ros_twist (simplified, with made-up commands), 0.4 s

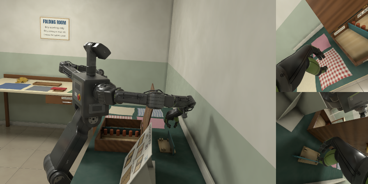R 470 -326 214, 31 24 -92, -72 69 -6, 18, tips 16 30 125, 24 63 125, 6 63 125, -10 40 66, -21 39 60. L 334 377 249, -1 -1 -100, -85 52 0, 30, tips 15 -25 125, 23 -69 126, 6 -70 126, -10 -41 66, -21 -39 60. Base. Camera -485 -1489 777, 49 84 -23, 87 -49 6

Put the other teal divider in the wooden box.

right_twist: {linear: {x: 0.020, y: 0.042, z: -0.127}, angular: {x: -0.01, y: -0.07, z: 0.44}}
right_gripper: {position: 0.018}
right_thumb: {thumb_x: 0.000, thumb_y: 0.000, thumb_z: 0.000}
right_index: {index_x: 0.000, index_y: 0.000, index_z: 0.000}
right_middle: {middle_x: 0.000, middle_y: 0.000, middle_z: 0.000}
right_ring: {ring_x: 0.000, ring_y: 0.000, ring_z: 0.000}
right_little: {little_x: 0.000, little_y: 0.000, little_z: 0.000}
left_twist: {linear: {x: -0.001, y: 0.000, z: 0.000}, angular: {x: 0.00, y: 0.00, z: 0.00}}
left_gripper: {position: 0.030}
left_thumb: {thumb_x: 0.000, thumb_y: 0.000, thumb_z: 0.000}
left_index: {index_x: 0.000, index_y: 0.000, index_z: 0.000}
left_middle: {middle_x: 0.000, middle_y: 0.000, middle_z: 0.000}
left_ring: {ring_x: 0.000, ring_y: 0.000, ring_z: 0.000}
left_little: {little_x: 0.000, little_y: 0.000, little_z: 0.000}
cmd_vel: {linear: {x: 0.000, y: 0.000}, angular: {z: 0.000}}
